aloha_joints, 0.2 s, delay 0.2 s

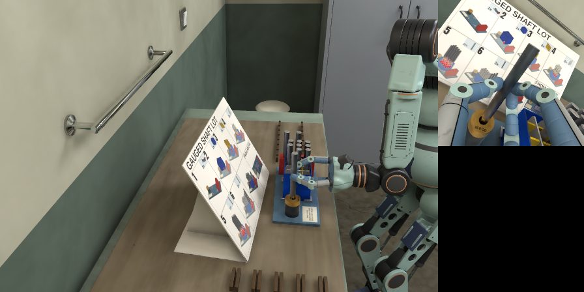R joints -42 52 114 61 -90 79, 516 209 152, 94 -33 -1, -33 -94 3, 7, tips 0 -20 146, 4 5 145, -7 5 143. Torso joints 280. Base. Camera 873 1107 750, -15 -87 -47, -98 18 -3
[-0.735, 0.914, 1.997, 1.062, -1.578, 1.383, 0.05, 0.000, -0.020, 0.146, 0.004, 0.005, 0.145, -0.007, 0.005, 0.143, 0.280, 0.000, 0.000, 0.000]

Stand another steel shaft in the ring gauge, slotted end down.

[-0.733, 0.971, 1.969, 1.054, -1.647, 1.418, 0.09, -0.001, 0.007, 0.130, -0.014, -0.016, 0.128, 0.014, -0.009, 0.126, 0.280, 0.000, 0.000, 0.000]
